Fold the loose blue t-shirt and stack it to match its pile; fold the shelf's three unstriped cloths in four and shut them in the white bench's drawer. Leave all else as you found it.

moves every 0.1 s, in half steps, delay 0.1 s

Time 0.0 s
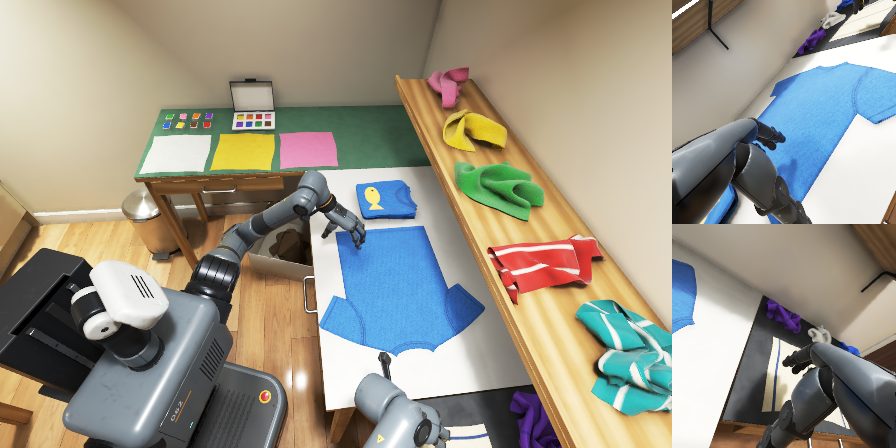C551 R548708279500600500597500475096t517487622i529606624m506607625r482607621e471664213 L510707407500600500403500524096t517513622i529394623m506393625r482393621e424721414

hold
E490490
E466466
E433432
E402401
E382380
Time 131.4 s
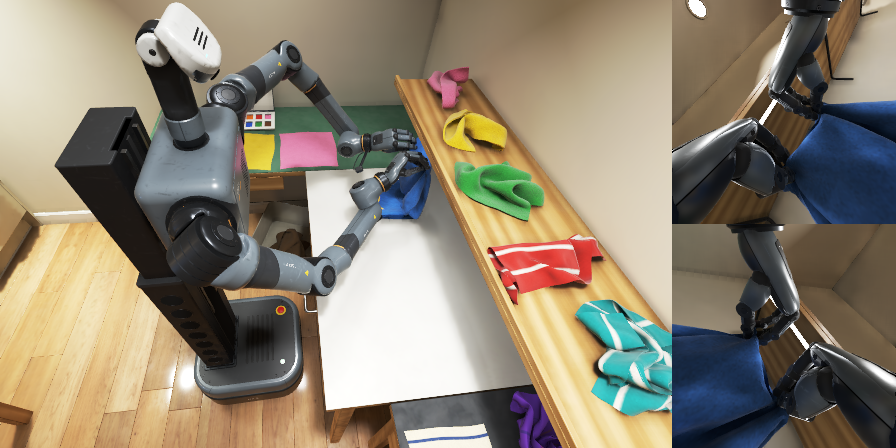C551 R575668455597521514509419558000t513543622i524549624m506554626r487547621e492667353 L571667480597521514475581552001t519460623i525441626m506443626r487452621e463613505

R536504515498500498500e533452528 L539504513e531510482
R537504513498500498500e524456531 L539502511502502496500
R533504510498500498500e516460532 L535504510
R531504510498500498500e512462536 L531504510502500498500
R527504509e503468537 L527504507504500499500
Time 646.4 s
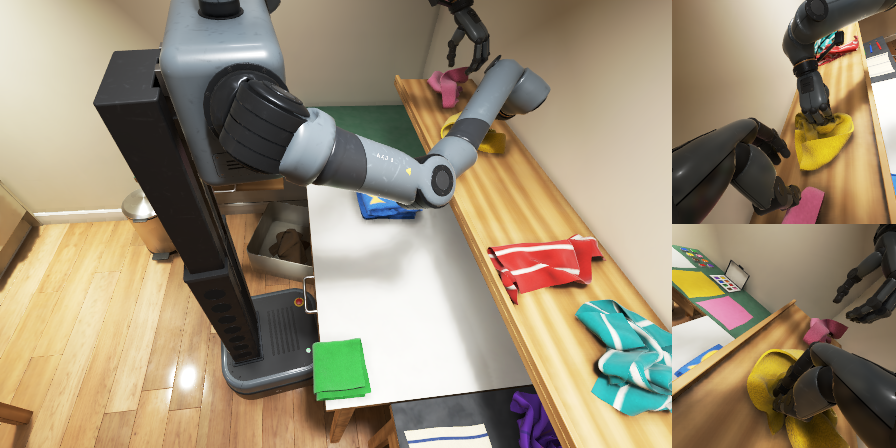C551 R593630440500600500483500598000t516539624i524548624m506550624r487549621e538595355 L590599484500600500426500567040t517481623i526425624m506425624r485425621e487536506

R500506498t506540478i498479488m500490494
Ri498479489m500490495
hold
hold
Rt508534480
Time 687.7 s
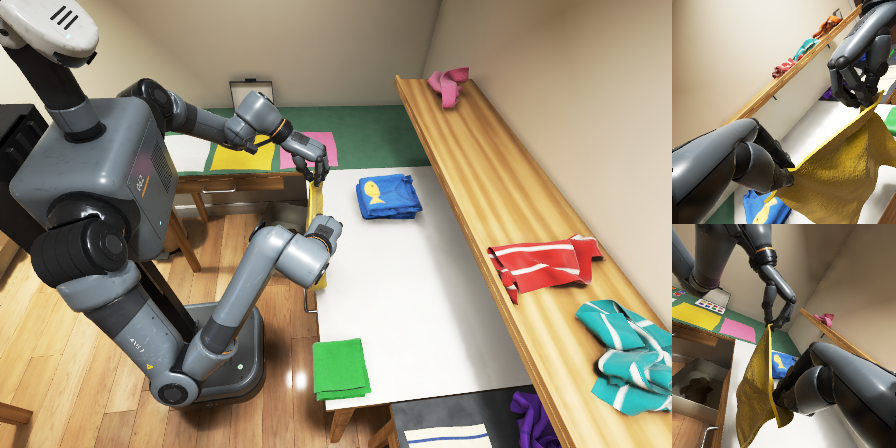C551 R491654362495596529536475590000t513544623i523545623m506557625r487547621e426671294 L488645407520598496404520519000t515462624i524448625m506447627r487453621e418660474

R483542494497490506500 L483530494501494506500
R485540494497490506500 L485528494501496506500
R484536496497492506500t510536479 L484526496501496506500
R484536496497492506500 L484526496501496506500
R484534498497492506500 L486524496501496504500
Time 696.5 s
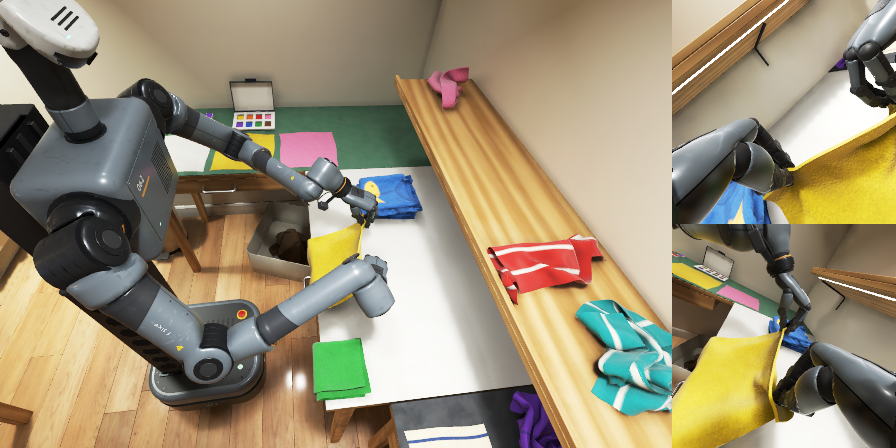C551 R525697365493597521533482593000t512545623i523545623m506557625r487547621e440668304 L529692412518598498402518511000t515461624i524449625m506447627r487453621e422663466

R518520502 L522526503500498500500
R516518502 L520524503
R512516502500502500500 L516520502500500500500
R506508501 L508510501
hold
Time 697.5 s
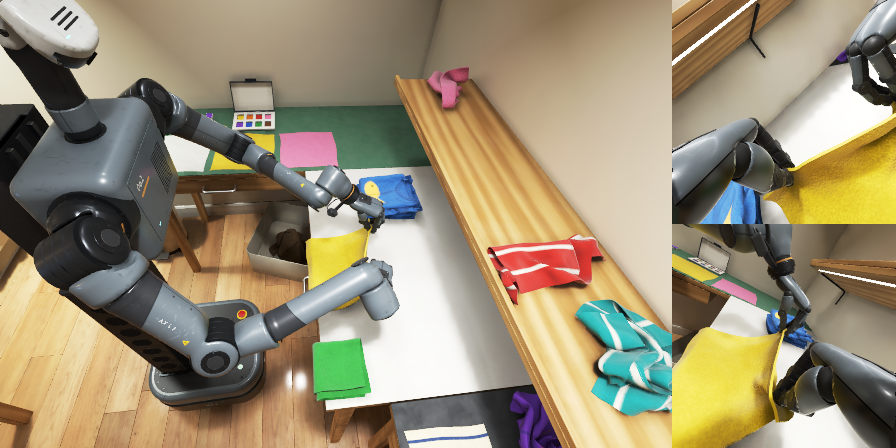C551 R528702366493598521534483592000t512545623i523545623m506557625r487547621e442667306 L534698412517598498402517511000t515461624i524449625m506447627r487453621e425663463

R510508501500500498500 L512514504501500506500
R512512504499502496500 L518520502501500508500
R514516502499502496500 L520522503501500508500
R514516502499500496500 L520524503501500510500
R516518502499500494500 L520526503502500512500e528480484
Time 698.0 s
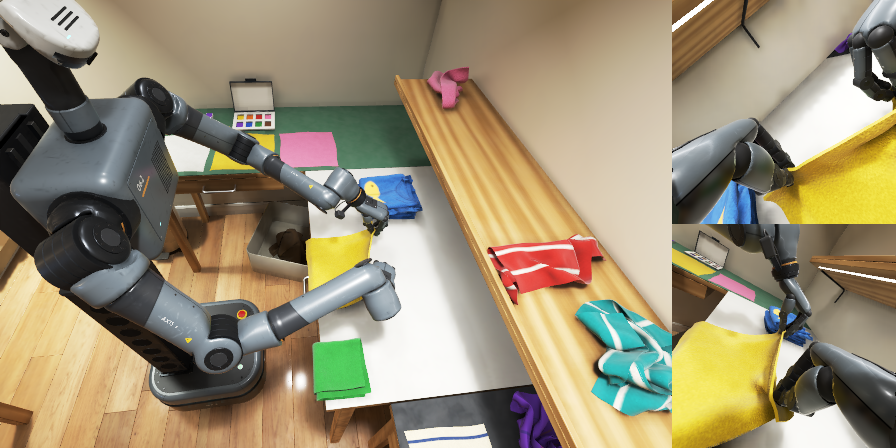C551 R532706366496598520534483592000t512545623i523545623m506557625r487547621e444666308 L538704413509600499401509511000t515461624i524449625m506447627r487453621e430660459

R516518502497502494500 L520528503502500512500
R514520502497502494500 L520528503500500512500
R512522502499502494500 L518528502500500514500
R512520502499502494500 L518526500502500514500
R512520502497500494500 L518524502504500515500
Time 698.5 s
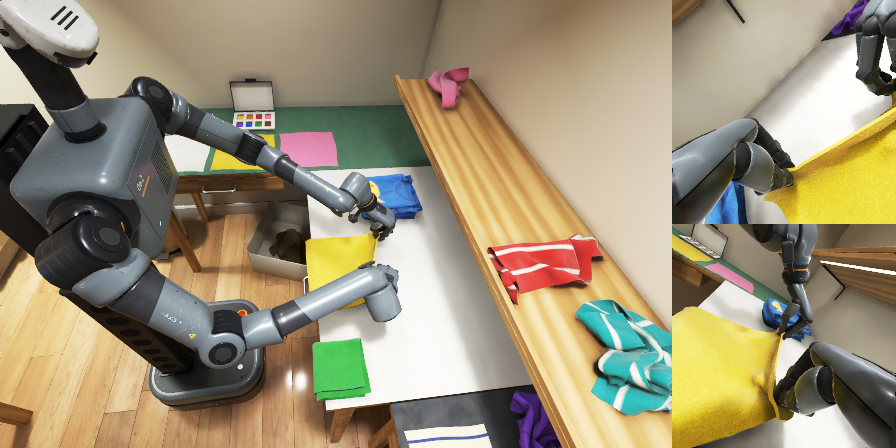C551 R536711367502598518535482592000t512545623i523545623m506557625r487547621e445666310 L543712414496600500401496511000t515461624i524449625m506447627r487453621e438655452

R510518503497500494500 L516522502502500512500
R508516501 L512520502501500510500
R506512501499502496500 L508516501501500508500
R502506500 L504506501501500504500
R500502500 L502500500
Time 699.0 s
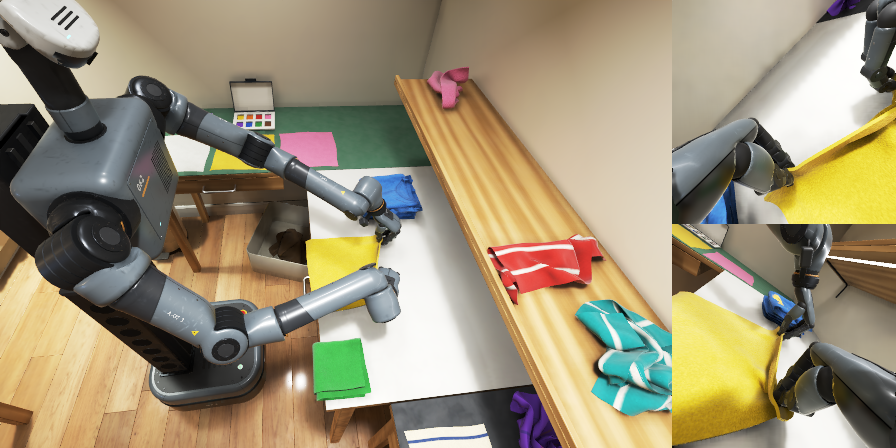C551 R538715367506598516534483592000t512545623i523545623m506557625r487547621e445666312 L545717414486599502402486511000t515461624i524449625m506447627r487453621e444650444

hold
hold
R496500499 L498500500
R492502499
R490504497 L498502500500498502500
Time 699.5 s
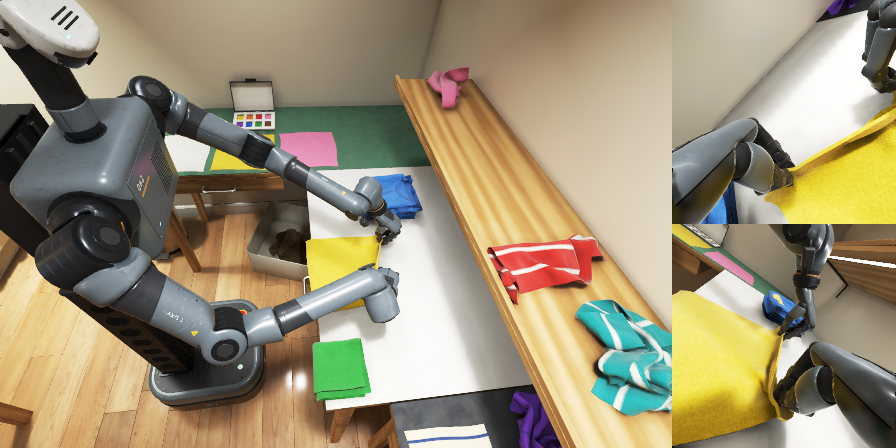C551 R538716367506598516534482592000t512545623i523545623m506557625r487547621e444666311 L545717414487599502402486511000t515461624i524449625m506447627r487453621e443650444

R488506496 L498502500
R486506498 L498502500
R486504498500498500500 L498502500
R486506496 L496502499
R488504496 L496502499
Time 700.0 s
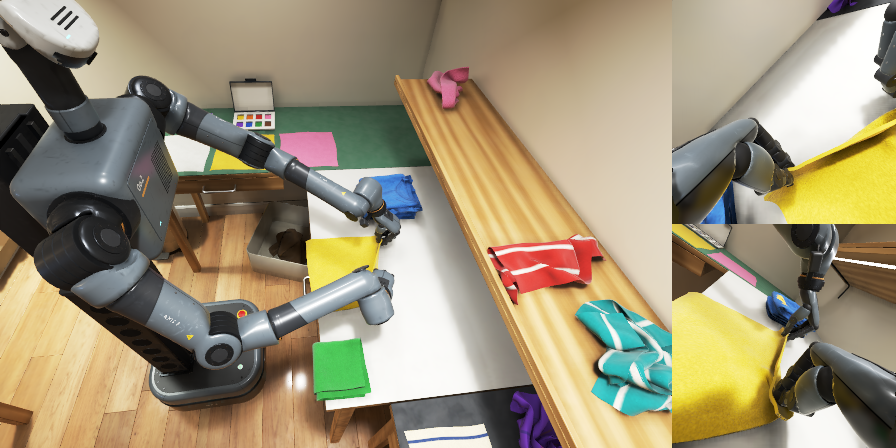C551 R534717367506598517534482592000t512545623i523545623m506557625r487547621e441668310 L545717414486599501402486511000t515461624i524449625m506447627r487453621e443651444

R490504497
R492504499 L500502500
hold
R498500500
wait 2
Rt510535480i499483490r500501500 L500498502499500496500t508459478i498523488
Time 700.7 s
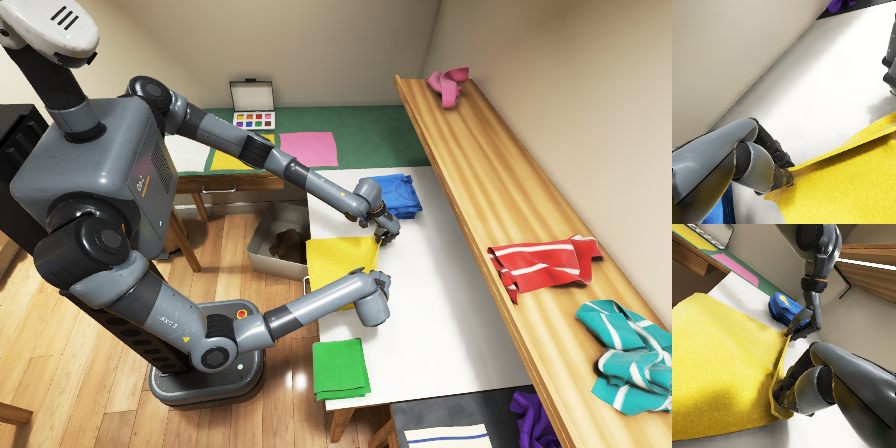C551 R532718366506598517534482592000t512545623i523545623m506558625r487547621e440669309 L545718414486599501402486511000t515461624i524449625m506447627r487453621e443651444

R502498500t507520490i500495497m500495496r499509501 L502496502499500492500t505473487i499511494m500506494r499492501
R502496500t504491500i502518503m500512500r498524502 L504496503499500490500t503502498i501489500m500487498r498480502
R502496500t503472502i503536503m500519499r497532501 L506496501499500492500t502524500i502477501m500477499r497471501
R502498498500502500500t501464501i503532501m500524499r498523499 L502498500499500496500t502529500i502474500m500480499r498478500
Rt502470500i502521499r499511498 Li502479499m500484499r499490498
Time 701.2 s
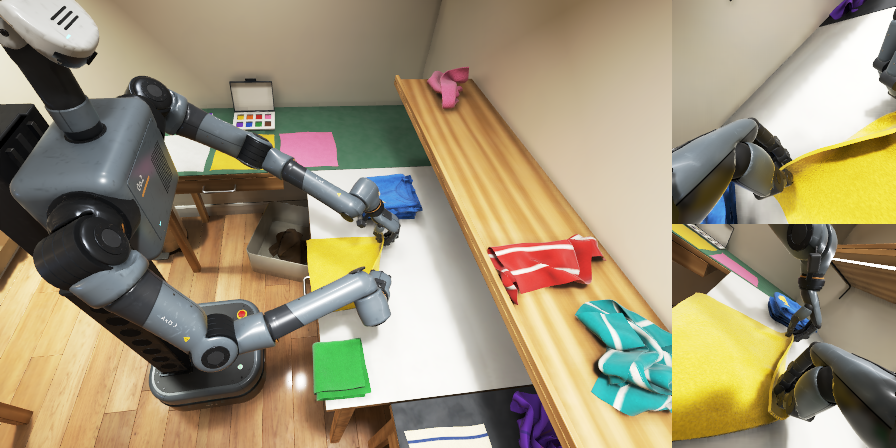C551 R533717366506598517534482592022t516531624i525568626m506571625r485573623e440669309 L546717414493600501401493511022t517471624i525434626m506431625r485430623e441653447

R498500500t501486499i501508498m500508500r499507498 Lt500510499i501491499m500492499r499493498
L500500500t500502500
Ri500502500
Rr500501500 Lt500499500
hold
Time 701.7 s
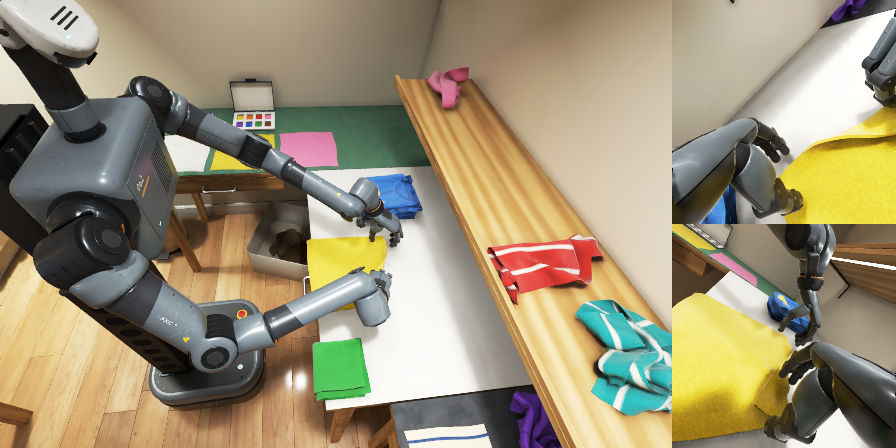C551 R533717366506598516535482592056t516510623i527583625m506583625r484583621e440669309 L546717414493600501401493511050t517486623i527420625m506420624r484420621e441653447

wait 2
Re503494492
R502498502e513480465
Re521466446
Re524458445
Re525452451
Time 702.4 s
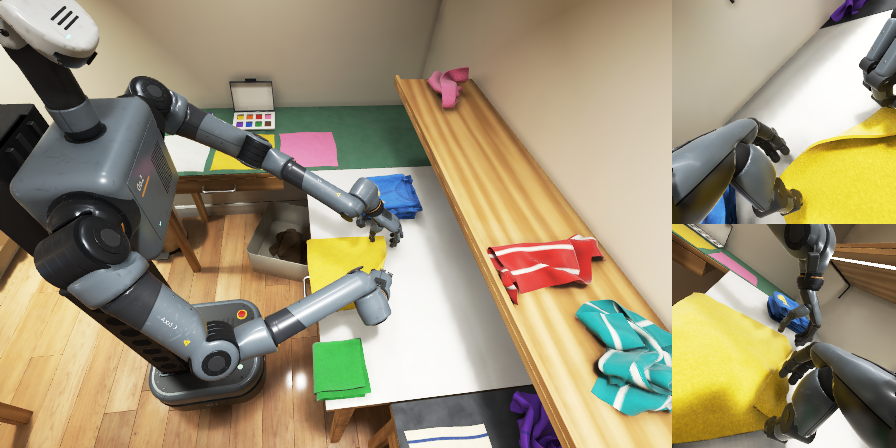C551 R533717366506599516535483592056t516510623i527583625m506583625r484583621e444662300 L546717414493600501401493511050t517486623i527420625m506420624r484420621e441653447

R498498502500498500500e528448457
Re529444462
Re530442470
R500500500e529442478
Re530442486
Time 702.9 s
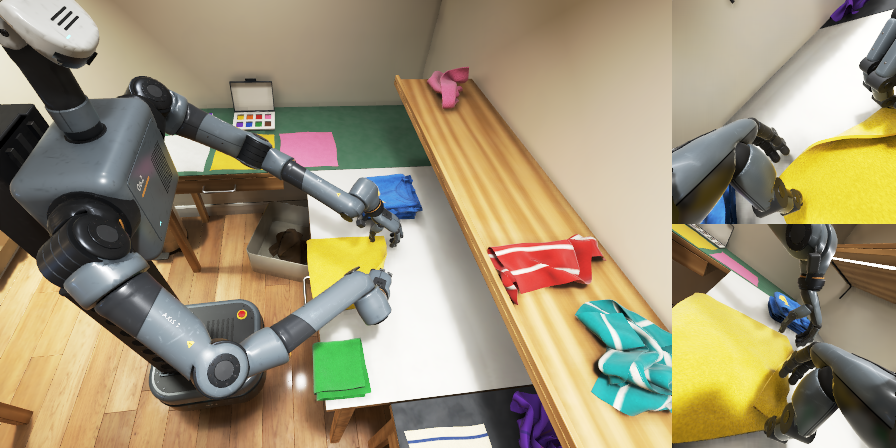C551 R533717366506599516534483593056t516510623i527583625m506583625r484583621e453647291 L546717414493600501401493511050t517486623i527420625m506420624r484420621e441653447

Re529444492
Re527442496
Re528446502
R498500502e527448508
R498500502e525452511
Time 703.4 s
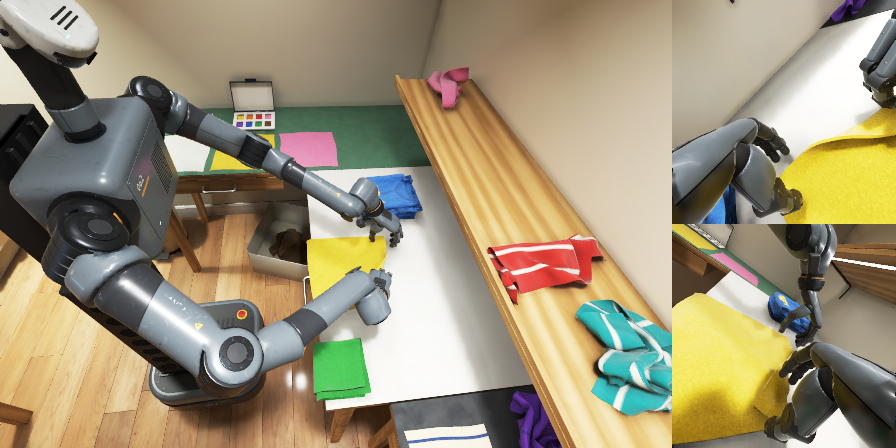C551 R533717366506599516534483592056t516510623i527583625m506583625r484583621e460632290 L546717414493600501401493511050t517486623i527420625m506420624r484420621e441653447

Re522456515
R500494498e515464510 L500494500500500498500t500503500i500497500m500497500r500497500
R500482500502502500500 L502482500499500494500
R500472500502504500500 L502472500499500490500
R500466500500506498500 L500464500500500488500
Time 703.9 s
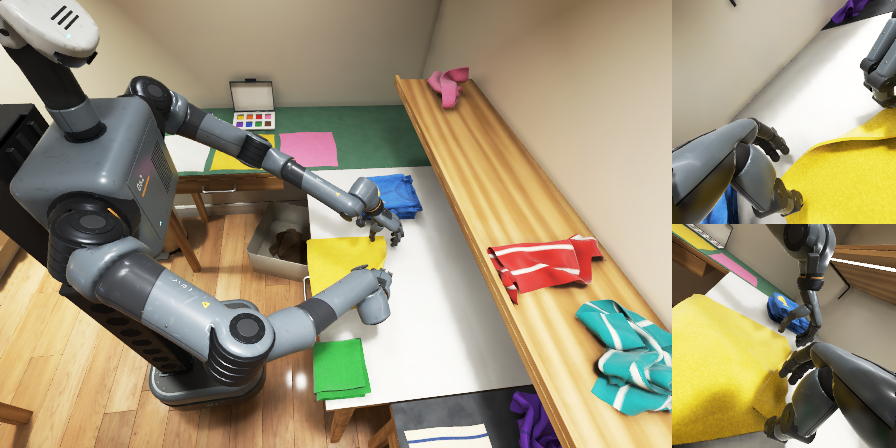C551 R533715366506598517536482592056t516510623i527583625m506583625r484583621e464623291 L546715414496600500401496511054t517488623i527417625m506418624r484417621e440654449

R500464498502508498500 L498464500498500488500
R500464500502506500500 L498464500498502488500
R500468500502506500500 L498468500498500488500
R500474498502510498500 L498476500498500486500
R498480498505512497500 L492482499498500486500
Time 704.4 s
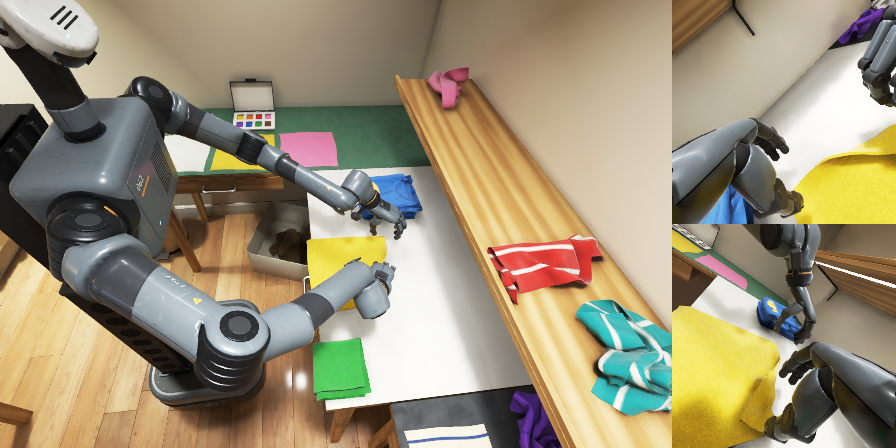C551 R533706366509598518542480589056t516510623i527583625m506583625r484583621e463613288 L547705414509600499401509511055t517489623i527417625m506417624r484417621e435657455

R494484497507514495500 L484484500500498486500
R486488498507516495500 L474486500500496488500e470518526
R480488497507516495500 L462488501498498488500
R476490495507518495500 L451488503498498486500
R471492492507520495500e505448521 L441490502498498486500
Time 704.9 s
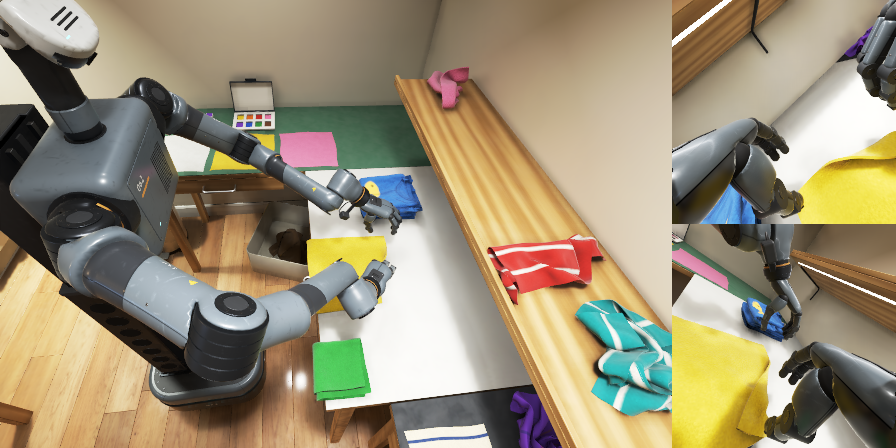C551 R531702365516596522553472580056t516510623i527583625m506583625r484583621e465598292 L540701414522598498403522509055t517489623i527417625m506417624r484417621e425663462

R465492491507520493500 L435492501498498486500
R461494491507520493500 L431494501500496484500
R459494490507520495500 L428494498500496484500
R457496490507520495500 L429496501498498486500
R457498492507520493500 L433500501498498486500e427520514
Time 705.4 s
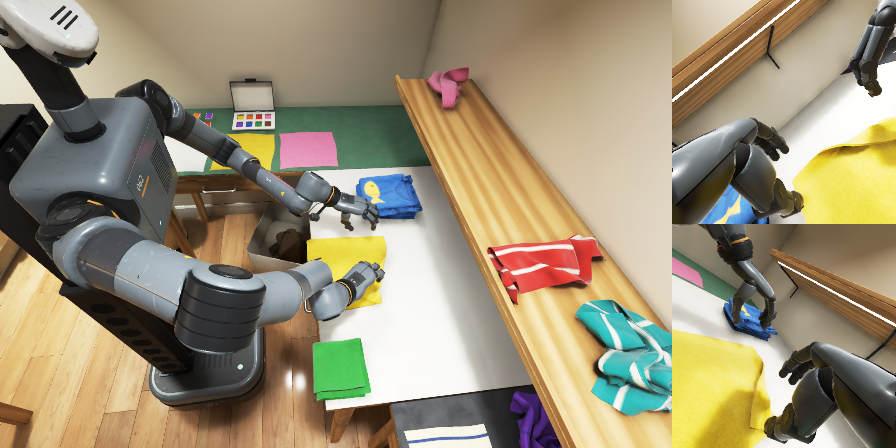C551 R521699362527593525566463566056t516510623i527583625m506583625r484583621e464591292 L522698414537593499407537505055t517489623i527417625m506417624r484417621e405671468

R458500494507520493500 L437504502498496486500e430518509
R457504492507520491500 L437506500500496488500
R454506494508520489500 L436508499500498488500
R450510493506520489500e495538479 L433512501500498488500
R445514492506518489500e490552470 L431518501500498488500
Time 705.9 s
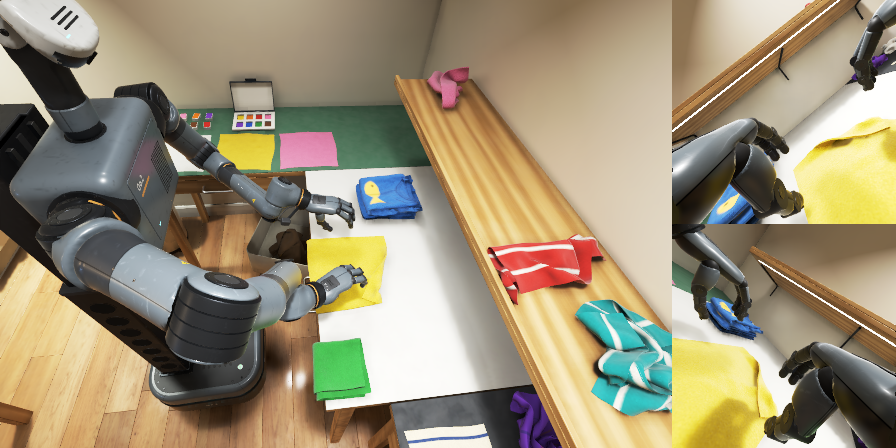C551 R509700360540588525573453549056t516510623i527583625m506583625r484583621e462595288 L505699415549587499413549502055t517489623i527417625m506417624r484417621e385676468

R443518492506518487500e488566470 L431520501500498488500
R445522492506518487500e493568479 L436522499500498488500
R446526493506518489500 L439526500499496490500e427496486
R452528496508518489500 L445528501499496490500e437496487
R458530496506518487500 L453530502500498488500
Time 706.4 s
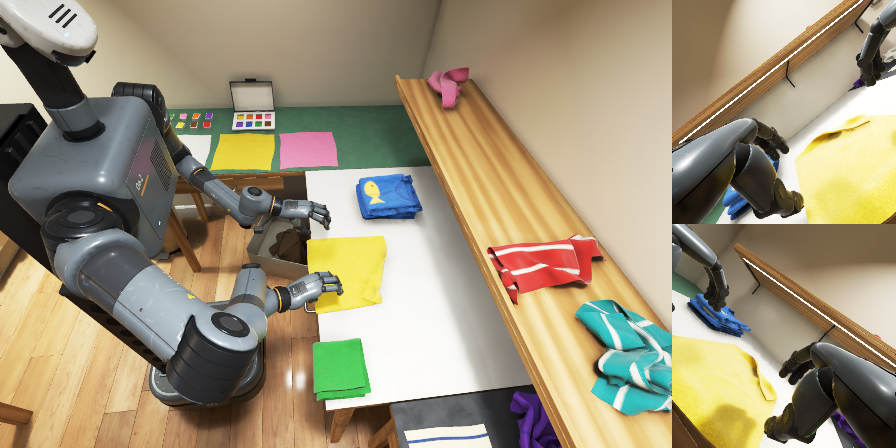C551 R494706357554582521575442533056t516510623i527583625m506583625r484583621e461613284 L487704415558581501419558499055t517489623i527417625m506417624r484417621e364675465

R468528498506518489500 L464530501500498488500
R476530499505516491500 L472530500499498490500
R488530500503512490500 L482528500499498492500
R496530501503508492500 L490528501499498492500
R502530500503504494500 L496532501501500494500
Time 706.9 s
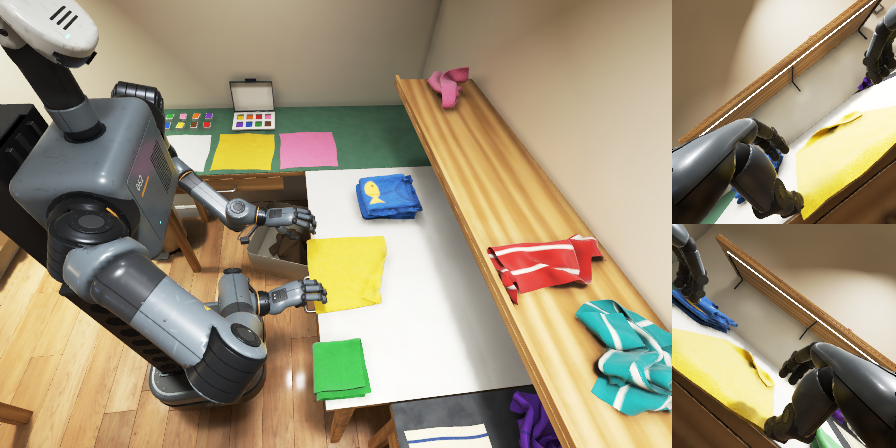C551 R488713357564575516572434519056t516510623i527583625m506583625r484583621e460628288 L479712415566575502425566498055t517489623i527417625m506417624r484417621e358674464

R506532501501502496500e500528516 L500534502501500496500
R508534501501500496500e502526518 L504534501501500496500
R510534501 L506536501
R512532502500500498500 L508536501500500498500
R514530502500500498500 L510536501499500496500
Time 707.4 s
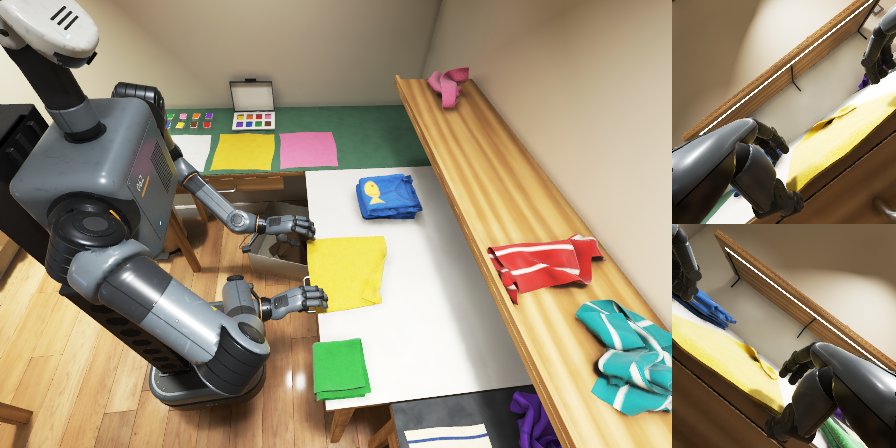C551 R490722357567572516570431518056t516510623i527583625m506583625r484583621e460636292 L480721415569572503428569498055t517489623i527417625m506417624r484417621e363675466

R516528502500500498500 L512532502
R514524502500500498500 L510524501
L504512501
L500504500
hold
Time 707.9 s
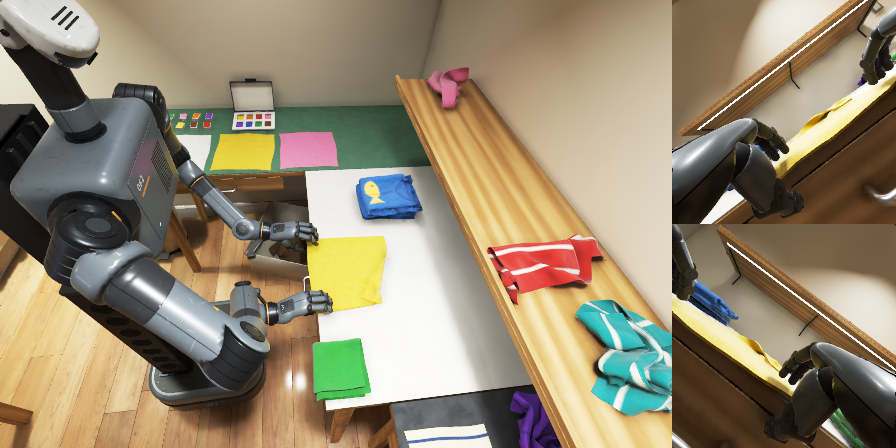C551 R493728358569571517569429517056t516510623i527583625m506583625r484583621e459640294 L482727415571571502429571497055t517489623i527417625m506417624r484417621e367676466

hold
R500502500
R500502498502502500500 L500502500
R500502498
L500504500502502498500
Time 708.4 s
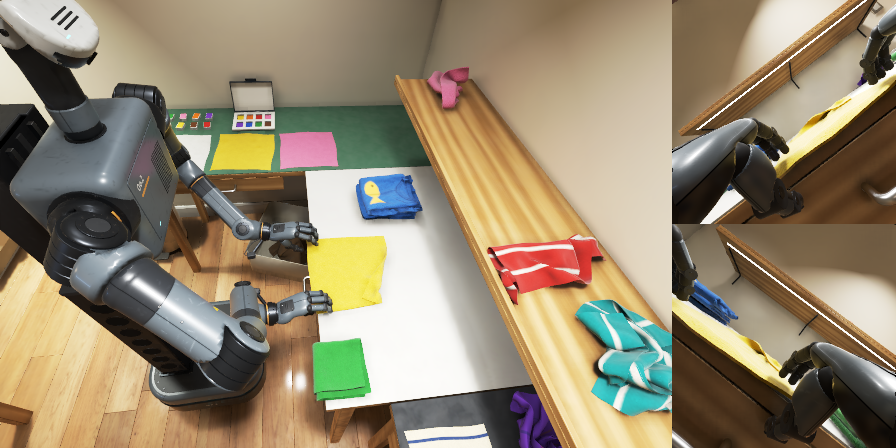C551 R493728357569571516569429516056t516510623i527583625m506583625r484583621e459640294 L482728415571571502429571497055t517489623i527417625m506417624r484417621e367676466

R498502500
L500504502500500500500
R500502500
hold
hold
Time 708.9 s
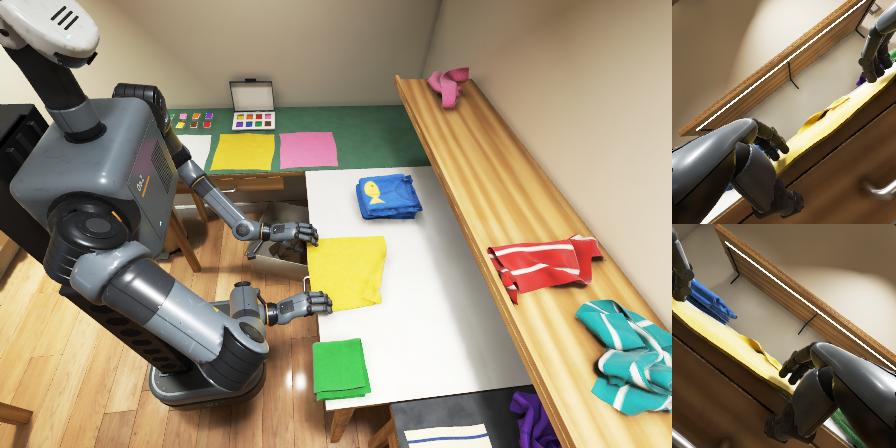C551 R493729357569571516569429516056t516510623i527583625m506583625r484583621e459640294 L482729415571570502430571498055t517489623i527417625m506417624r484417621e368676466

L500500500
R500502500 L500504500
R500504500 L500506500
L500506500
L500504500
L500504500
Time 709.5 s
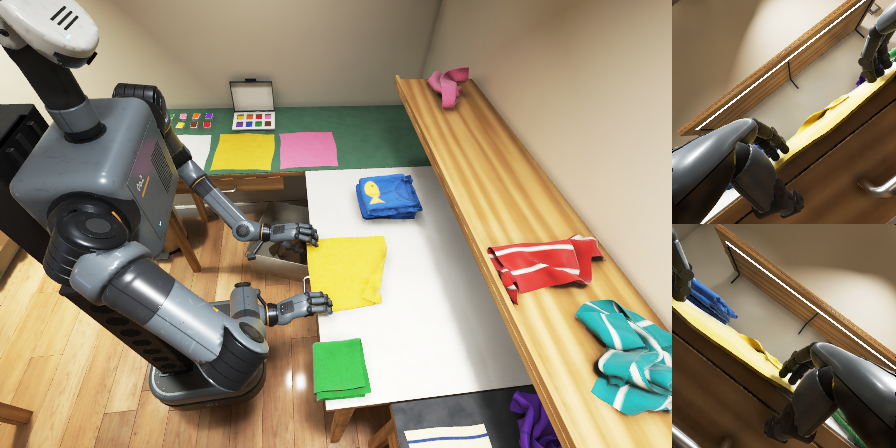C551 R493729357569571516569429516056t516510623i527583625m506583625r484583621e459641294 L482730415571570502430571498056t517489623i527417625m506417624r484417621e369676466

R500502500 L500504500
L500504500i500501500
hold
hold
R500502500
R496502499 L498504500m500501501
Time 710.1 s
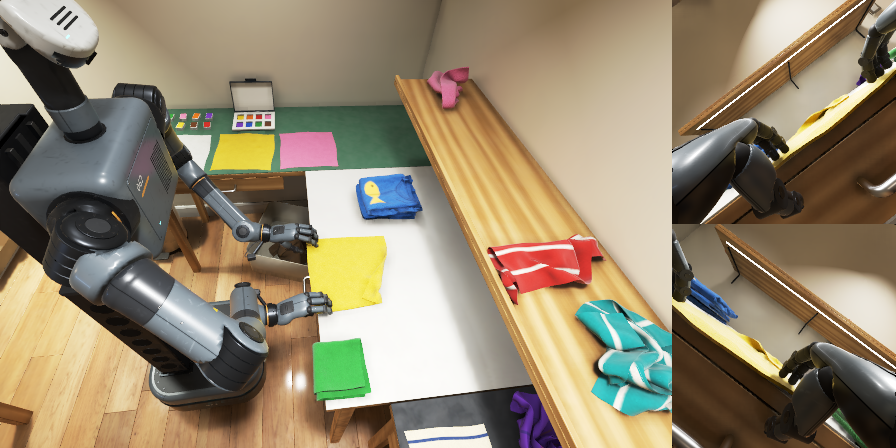C551 R493729357569571516569429516056t516510623i527583625m506583625r484583621e458641295 L482730415571570502430571498056t517489623i527416625m506416624r484417621e369676466

R494502499 Li500502500
R492502499 L496504499
R490502499 Lm500502500
R488502498 L496504499
R488502498 L494504499i500503499
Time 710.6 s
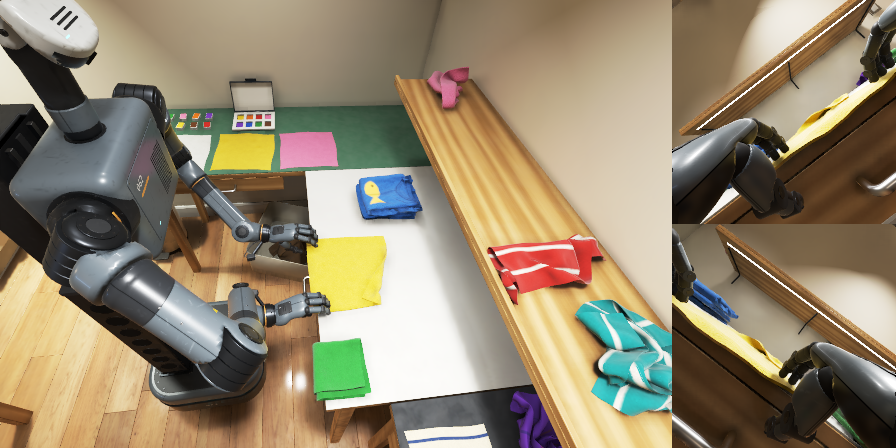C551 R491730357569571516569429516057t516510623i527583625m506584625r484583621e458642294 L481730415571570502430571498057t517489623i527416625m506416625r484417621e368676466

R488502498m500499500 L492504499m500503499
R488502498
R490500499 L494504499i500503500
R492502499m500498500 Lm500503499
R492502499 L496504499
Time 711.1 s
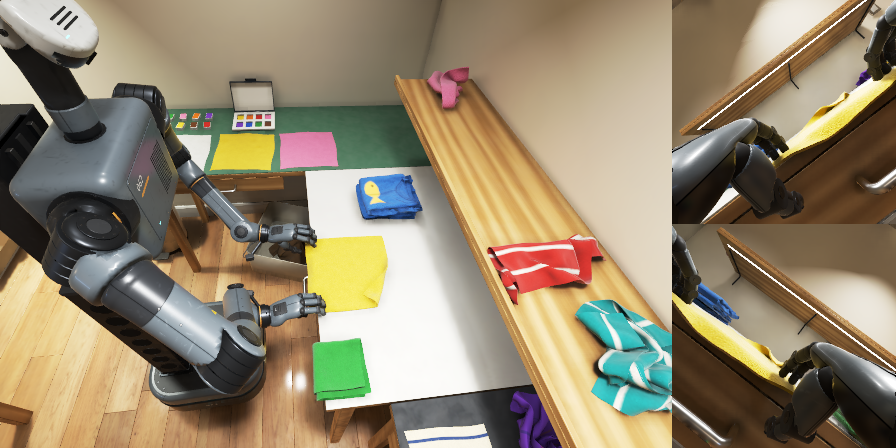C551 R488730356569571516569429516057t516510623i527583625m506584625r484583621e457643294 L480730415571570502430571498056t517489623i527417624m506416625r484417621e368676466

R494502501i500499500 L496504499i500503501m500504500
hold
Rm500497499
Ri500498500 Li500504500
hold
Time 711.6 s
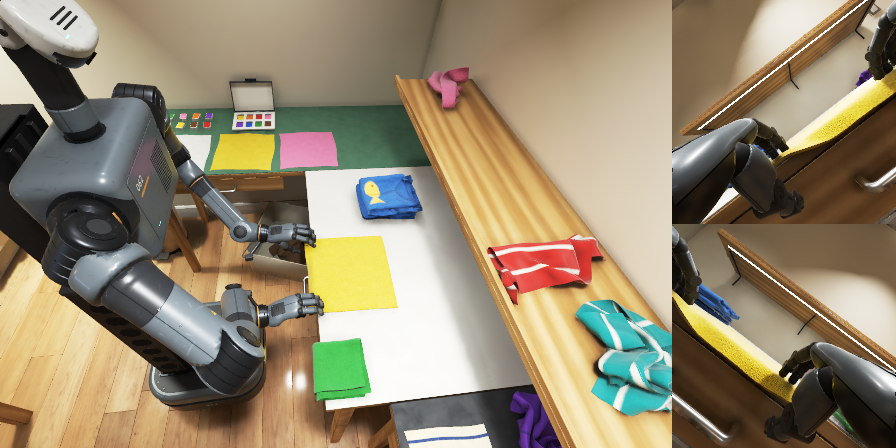C551 R487730356569571516569429516057t516510623i527584625m506584624r484583621e457643294 L480730415571570502430571498056t517489623i527416625m506416625r484417621e368676466

Rm500497500
hold
hold
R500500500501500496500i500498500 L500502500500500498500
R502500502501498492500 L500500500501500494500
R504500503504498488500i500498500 L502500500499500490500m500504499
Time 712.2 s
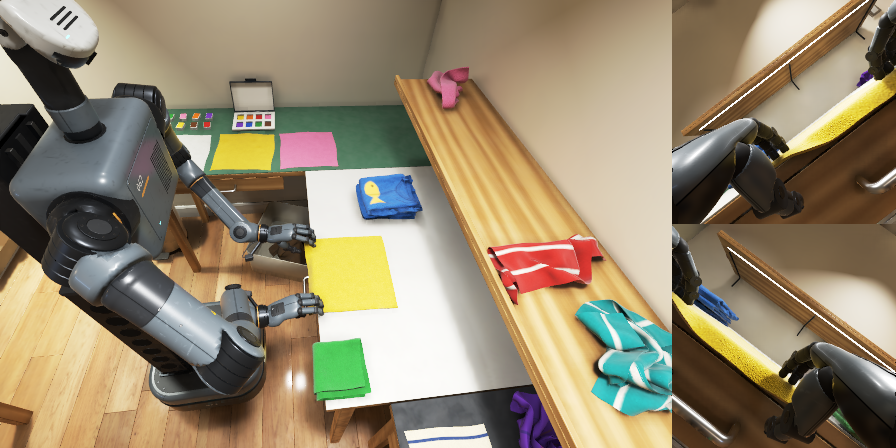C551 R487730357571568517566427516055t516510623i527582625m506582624r484583621e456644294 L480730415573568502432573498055t517489623i527418625m506418625r484417621e368676466

R506498503504500486500e486520500 L504498503500500486500
R508496503504500484500i500501500 L504494503500500484500m500502499
R508494501504500484500m500501500e484520498 L506492501500500484500i500499499m500499500
R506494499504500484500m500502500 L506492501500500486500i500498500m500497501
R506492499502500484500 L506492501500500486500i500497500
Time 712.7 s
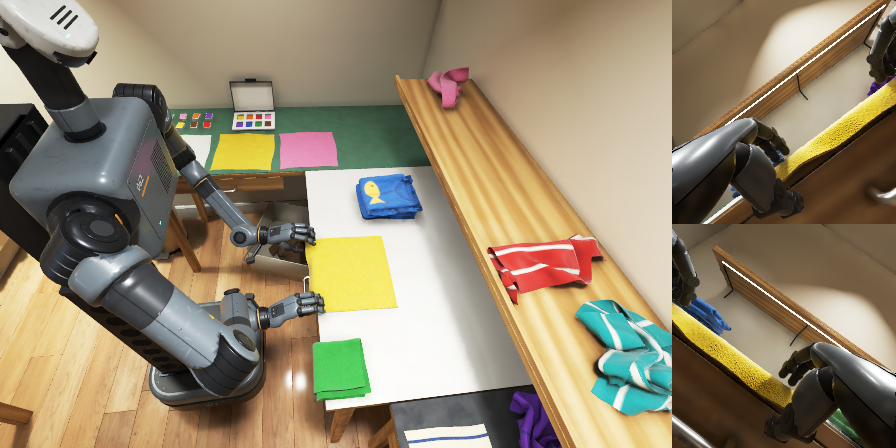C551 R489729357580557520555418513055t516510623i527582625m506582624r484583621e453649294 L481728416582557502443582498054t517489623i527419624m506419624r484417621e372676467

R508492501502500486500 L506494501500500488500
R506494501503500490500e488512496 L504494501499500490500m500499500
R504496501503500494500 L502496500501500494500
hold
L500500500
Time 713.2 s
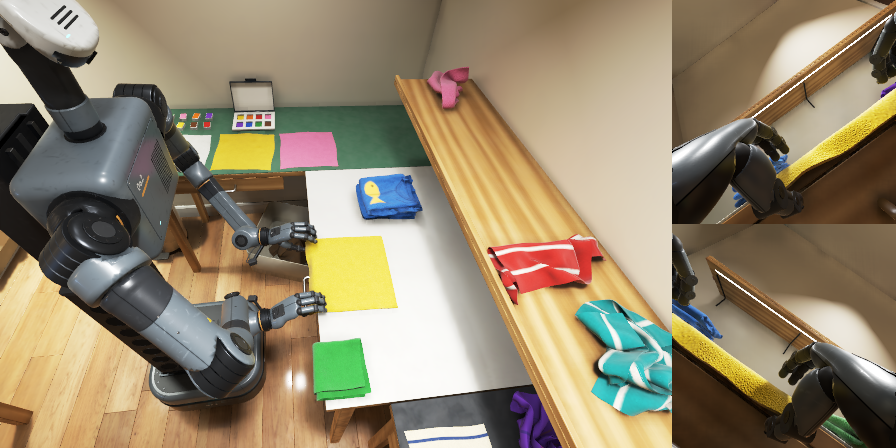C551 R491727357584550521549413512056t516510623i527583625m506583624r484583621e451652294 L482726416586551503450586498055t517489623i527417625m506417625r484417621e375676466

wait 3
R500498500t500506500i500495500m500495500r500495500 Lt500495500i500505500m500505500r500505500
R502498500 L502498502
R504498501i500495500m500495500r500495500 L502496502t500495500i500505500m500505500r500505500
R502496500t500504500i500495500m500495500r500495500 L502496502t500496500i500505500m500505500r500505500
Rt500504500i500495500m500495500r500495500 L502496502500500498500t500496500i500505500m500505500r500505500
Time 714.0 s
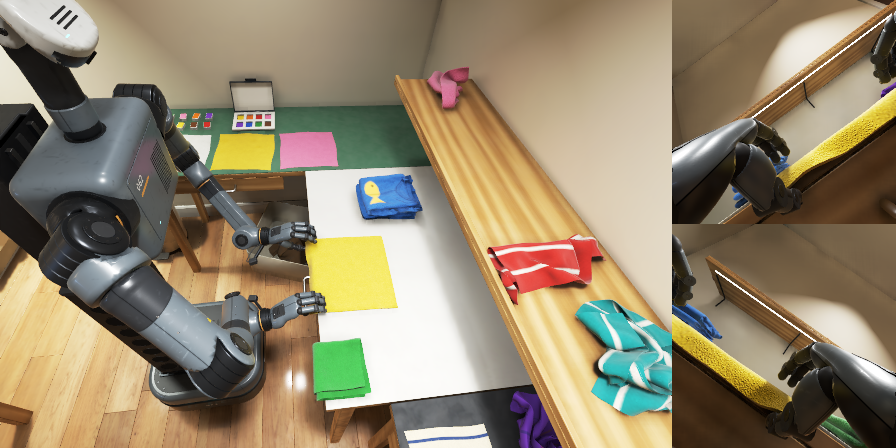C551 R491727357584550521549413512045t516515623i526578625m506578624r485578621e451651294 L483726416586551503449586499046t517485623i526422625m506422625r485422621e375676467

R500496498i500495500m500495500r500495500 L500496500i500505500m500505500r500505500
R500496498t500504500i500495500m500495500r500495500 Lt500496500i500505500m500505500r500505500
R500496500t500504500i500495500m500495500r500495500 L500498500t500496500i500505500m500505500r500505500
R500496500t500504500i500495500m500496500r500495500 L500496500t500496500i500505500m500505500r500505500
Rt500504500i500495500m500495500r500495500 L498496500t500496500i500505500m500505500r500505500
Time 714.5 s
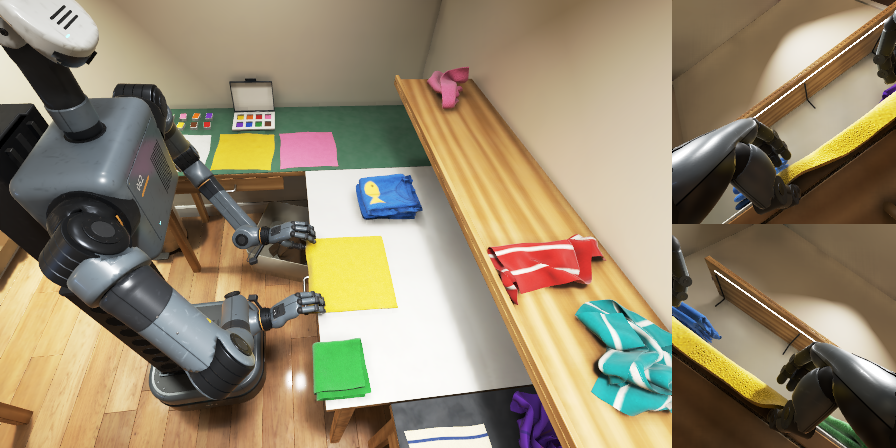C551 R491725357584550521549414512032t516521623i526570625m506570624r485570621e452650293 L483725416587550503450587499032t517479624i526430625m506430625r485430621e375676467

R498496500t500504500i500495500m500496500r500495500 L498496500t500496500i500505500m500505500r500505500
Rt500504500i500495500m500495500r500495500e491504491 Lt500496500i500505500m500505500r500505500
R498496500t500504500i499495500m500495500r500495500 L498496500t500496500i500505500m500505500r500505500
R496496499t500504500i499495500m500495500r500495500e489504488 Lt500495500i500505500m500505500r500505500
R498496500t500504500i499494500m500495500r500495500e491504489 L498496500t500495500i500505500m500505500r500505500
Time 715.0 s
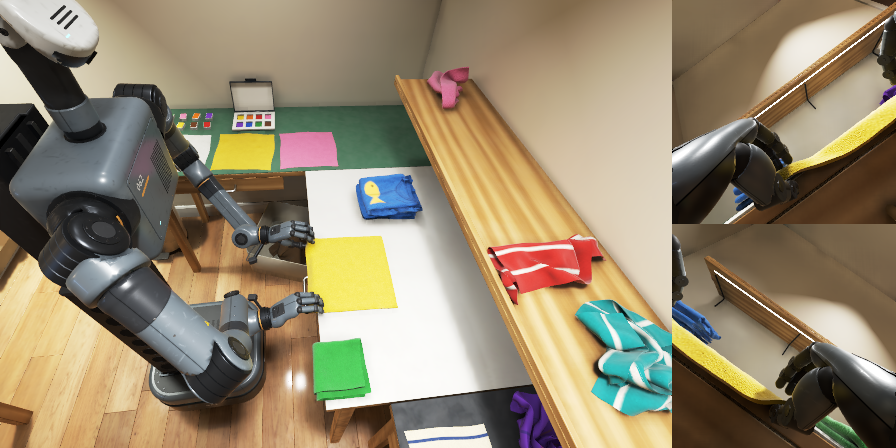C551 R491724357584550521549414512019t517526623i525562625m506563624r486563621e450651291 L482724416587550503450587499019t517474624i525438625m506438625r486437621e374676467

R496496497t500504500i499494500m500495500r500495500 L498496500t500495500i499505500m500505500r500505500
R496496499t500505500i499494500m500495500r500495500 L496496501t500495500i499505500m500505500r500505500
R496496499t500505500i499494500m500495500r500495500 L496498501t500495500i499506500m500506500r500505500
Rt500505500i499494500m500495500r500495500 Lt500495500i499506500m500506500r500505500
Rt500505500i499493499m500495500r500495500 Lt500494500i499507500m500506500r500505500
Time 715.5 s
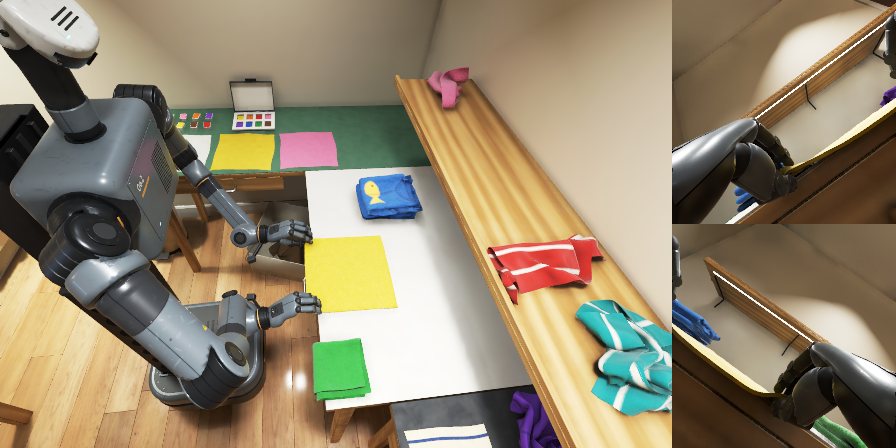C551 R490724357584550521549414512005t517533624i524554625m506555625r487555621e449651290 L482723416587550503450587499006t517467624i524444625m506445625r487445621e373676468

Rt500505500m500495500r500495500 Lt500493499i499508498m500506499r500505500
Rt500506500m500494500r500495500 Lt500491499m500505499r500505500
Rt501509497i500494498m500497498r500496500 Lt502482494i499511496m500506497r500504500
Rt503525491i499485494m500492496 Lt505467486i499517492m500510494
Rt505538482i498478489m500487493 Lt507457478i498524488m500514492
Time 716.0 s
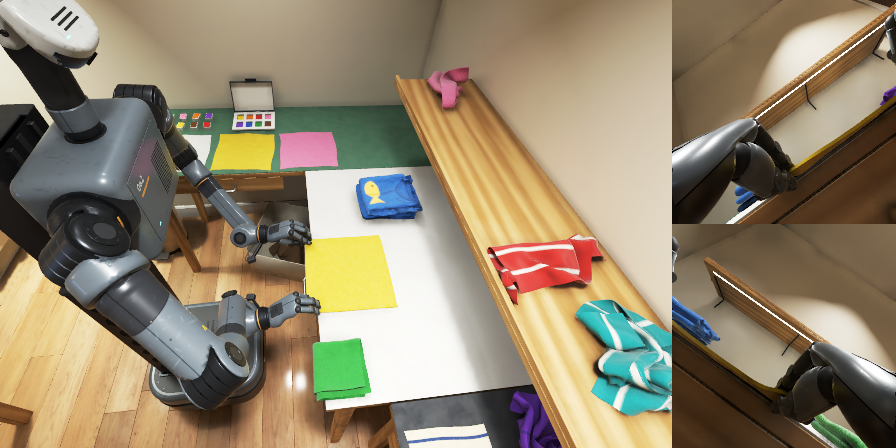C551 R490724357584550521549414512001t517534624i524550625m506552626r487548621e449651290 L482723416587550503450587499000t516467625i524451625m506449626r487452621e373676468

Rt506542479i498476487m500486492
Rt506541479
hold
L500500500
hold
